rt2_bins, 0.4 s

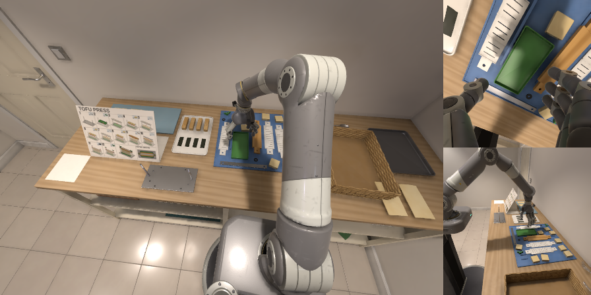R 632 171 142, -1 0 -100, 54 -84 0, 107, tips 0 -66 176, 30 64 178, 0 64 178, -30 64 178. Base. Head 10 55. Camera 11 169 873, 57 10 -82, 17 -98 0

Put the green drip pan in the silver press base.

0 128 124 111 128 128 40 75 128 128 128 128 128 128 128 128 128 128 128 128 128 128 128 128 128
